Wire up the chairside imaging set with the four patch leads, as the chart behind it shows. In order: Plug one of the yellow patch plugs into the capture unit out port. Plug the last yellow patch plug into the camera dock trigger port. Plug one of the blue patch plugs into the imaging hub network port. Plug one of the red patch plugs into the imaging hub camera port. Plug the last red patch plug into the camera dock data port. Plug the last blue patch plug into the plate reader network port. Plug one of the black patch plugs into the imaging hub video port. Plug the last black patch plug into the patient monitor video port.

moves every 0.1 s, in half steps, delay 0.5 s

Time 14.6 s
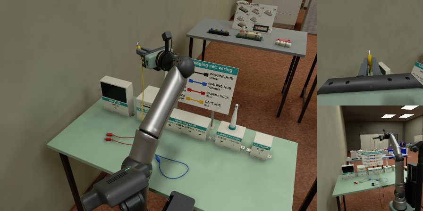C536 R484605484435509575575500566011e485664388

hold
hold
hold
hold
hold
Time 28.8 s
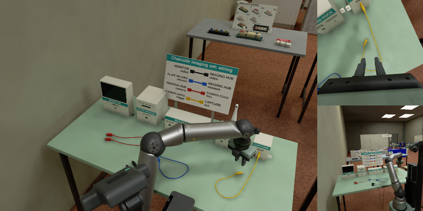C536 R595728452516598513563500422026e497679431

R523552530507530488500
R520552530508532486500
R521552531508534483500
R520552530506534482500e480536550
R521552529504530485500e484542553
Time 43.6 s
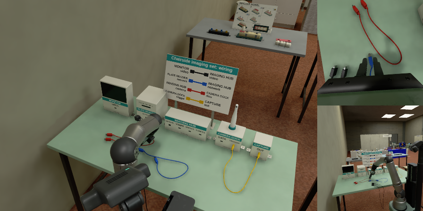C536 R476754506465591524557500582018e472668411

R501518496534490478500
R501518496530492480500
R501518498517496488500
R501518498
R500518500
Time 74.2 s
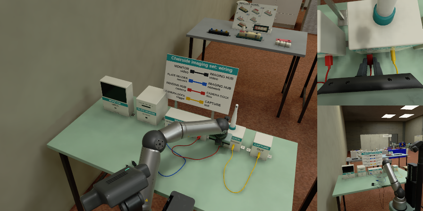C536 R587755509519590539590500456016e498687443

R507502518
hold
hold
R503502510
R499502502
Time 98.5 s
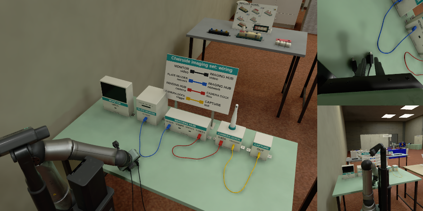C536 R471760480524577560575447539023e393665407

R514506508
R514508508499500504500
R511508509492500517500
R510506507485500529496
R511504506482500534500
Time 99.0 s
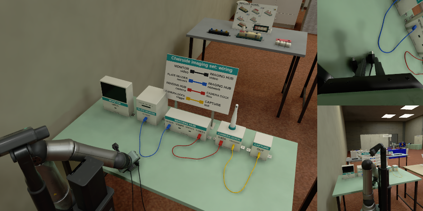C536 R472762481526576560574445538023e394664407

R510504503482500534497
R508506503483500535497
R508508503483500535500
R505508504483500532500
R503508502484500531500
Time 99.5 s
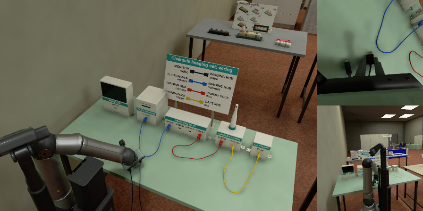C536 R475763483514583555581459541022e400664414

R502512501490500520500
R502514501
R500510500
hold
hold
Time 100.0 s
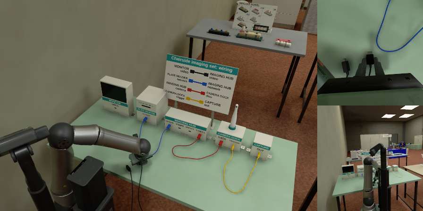C536 R477764483486591540589493545021e413664427

hold
hold
hold
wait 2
R502480501500502500490
R505448504500504500490
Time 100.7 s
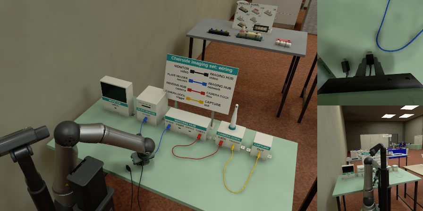C536 R478765484481591538589500545021e417665431

R510416510500512500490
R519402517500524500500
R534408528500530500500
R551428542500532500500
R566460553500536500500
R572484560500538500500
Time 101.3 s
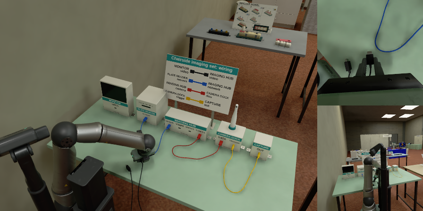C536 R478757484482591538590500543020e415665429

R577500564501538498500
R578506562501538498500e548518546
R578508562501538498500
R578512562501538498500
R575522567501536498500
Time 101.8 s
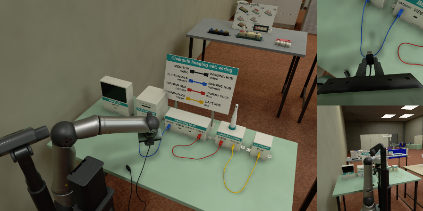C536 R491738495494591541599500513020e415665430

R571532569501534498500
R561550572500530500500
R548562572501526498500
R536556565501514498500
R525538549501504498500
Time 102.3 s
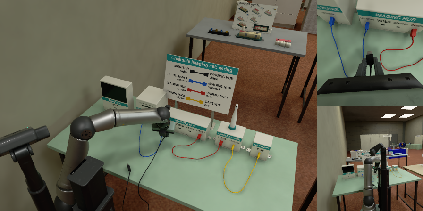C536 R513740512509591540597500477020e428670444

R515520527
hold
hold
hold
hold
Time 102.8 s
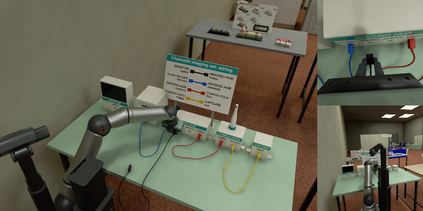C536 R526753531518591538590500457020e439682462

hold
hold
hold
hold
hold
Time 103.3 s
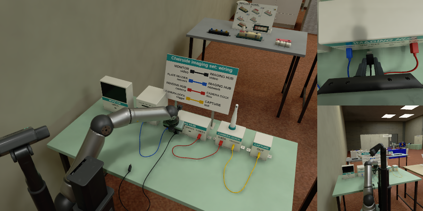C536 R527755533518591538590500457020e441684465

hold
hold
hold
hold
hold
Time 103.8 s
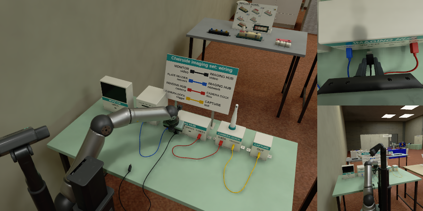C536 R527755533518591538590500457020e441684464

hold
hold
R504502508
R509502514
R511502516
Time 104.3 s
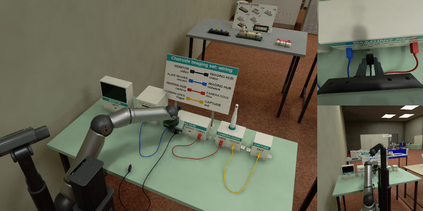C536 R527755533518591538590500457020e441684464

R507498510
R506500509
R504500508
R504500508
R504502511503500500500
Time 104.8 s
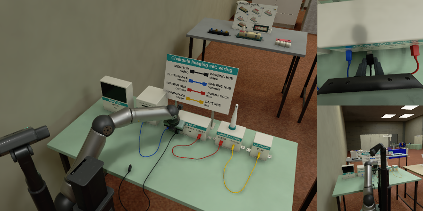C536 R529755535518591538590500457020e442686466

R505502514
R506502515504500498500
R505502516
R507502518
R505502516504500498500
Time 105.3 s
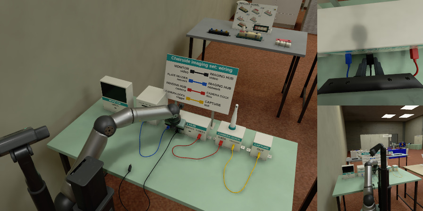C536 R530755537518591538590500457020e444688467

R507502518
hold
hold
R501502508
R497502500
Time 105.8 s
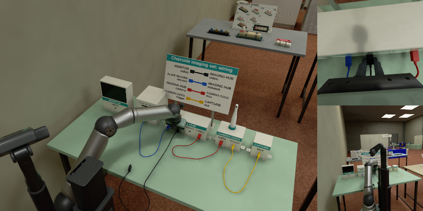C536 R531755538518590539590500456020e444689468

R496502499
R496502499500498500515
hold
hold
hold
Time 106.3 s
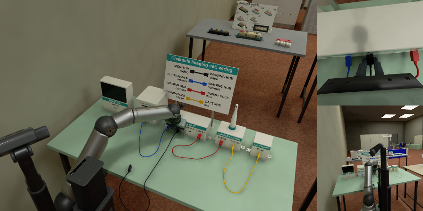C536 R531755538519590539590500456020e444688468

R501498498
R499488494
R494474488
R485462476
R476452466
R460442450500496500500
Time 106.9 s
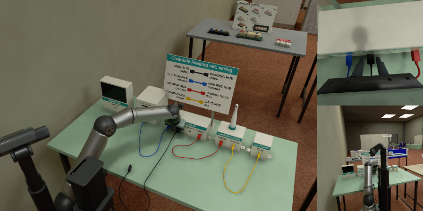C536 R530755538519590540590500457035e444687467

R444438435500490500487
R430452427500484500500
R421474425499482502500
R417490424497480500500
R414498424497478500500
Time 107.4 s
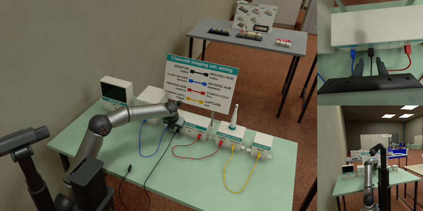C536 R526746532519590540590500457035e440683462

R413502426498476503500
R415502427498476503500
R415502427497476500500
R413504426497478500500
R416512426497478500500
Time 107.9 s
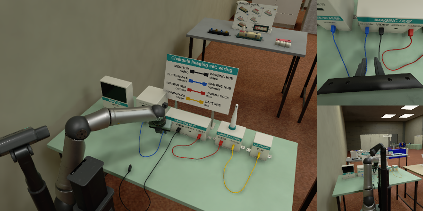C536 R506737511513590543596499472022e423669443

R417524427497480500500
R424546432499482502500
R435564440499484502500
R453564456499488502500e477504480
R471552473e486502499
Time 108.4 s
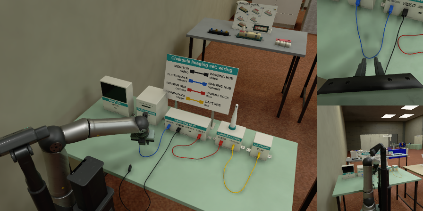C536 R482738491503590543600499493022e407664422

R487530487497498500500e495500504
hold
R500500500
hold
hold
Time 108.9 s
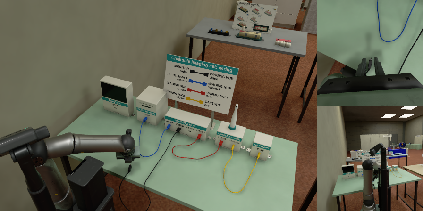C536 R465752475497590543600500507022e395664407

Re496500509
Re492498517
Re491498518
Re491498518
hold
Re492500517
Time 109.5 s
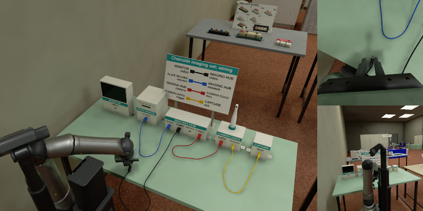C536 R464754474497591542600500508022e395665407

hold
R501502498501504508500e503498520
R506506492503512525500
R511512489504520538500
R511514489504522541500
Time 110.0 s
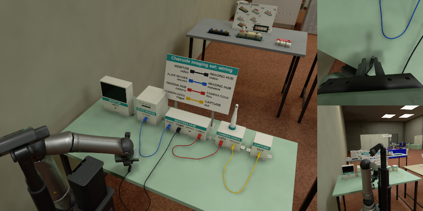C536 R464754474497591542600500508022e393664411

R509512492502520540500
R508512493504520538500
R506514495503518535500
R504512495503516532500
R504512498502514527500
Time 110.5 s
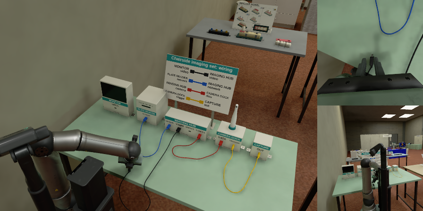C536 R465756473483588545598520497022e398663417

R501512498
R500514500
R500514500500500500500
R497512500
R492506501
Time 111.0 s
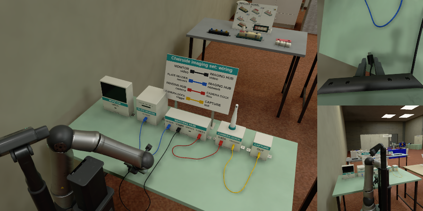C536 R467759471463577552584552482022e414664424

R485506503
R485506503
R485508503498500493500
R488506503494500478500
R488504503491500466496
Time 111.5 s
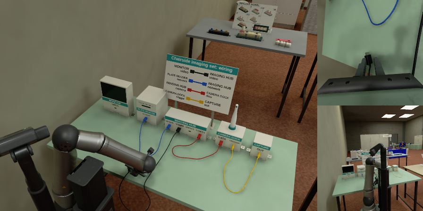C536 R467762471461575553581555481022e418665425

R488504503491500463500
R489504501491500463500
R492504501490500464500e431502475
R492506501490500464500
R494508501491500463500
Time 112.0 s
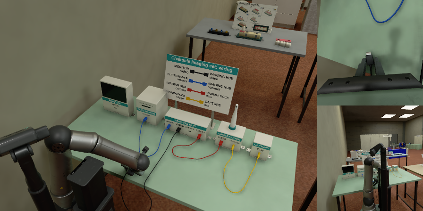C536 R463763472469580551587546480022e412664423

R497508500493500470500
R499512502497500485500
R500514500
hold
R500508500
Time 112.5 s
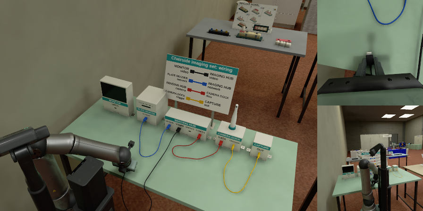C536 R461764472500590543597511477021e392664415

hold
hold
R499480502499500502490
R498448506499500502490
R496414515500502500490e458508493
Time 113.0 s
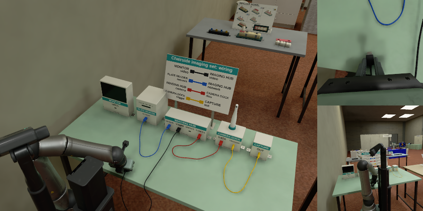C536 R460765472510590542597500477021e386665412

R495396524500504500500e455510496
R488396539500504500500e470508497
R482410559500504500500e487504500
R476440585502506501500e507498510
R471470601502506501500e523492520
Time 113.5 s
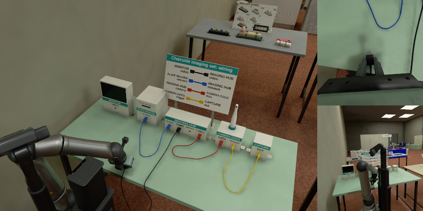C536 R460757473510591541597500477020e383666411

R469490610502506501500e532490527
R467502613502506501500
R467506613502508501500
R467506613501508498500
R468506611501506498500
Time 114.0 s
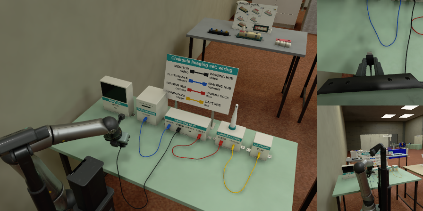C536 R455735490512591540596500472020e377667411

R468506611502506501500
R467506613502508501500
R467508613503506500500
R471512614503506500500
R477520613500506500500
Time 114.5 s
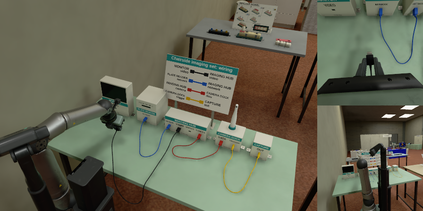C536 R446735520515591539594499465020e389664420

R491538607500504500500e576542598
R506552598503504500500e560546593
R515554572e540540573
R515544547e525530549
R511524521501500498500
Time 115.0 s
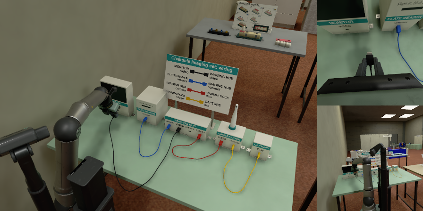C536 R437737551517591539591500459020e415666437

hold
hold
hold
hold
hold
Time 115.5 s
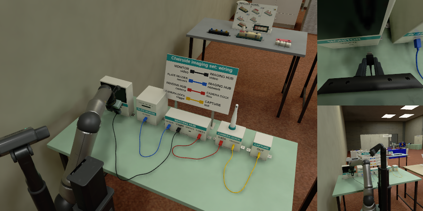C536 R439749572518590539590500457020e429677460

R490504507
R478510516
R466516524
R458518528
R457520533
R462518534
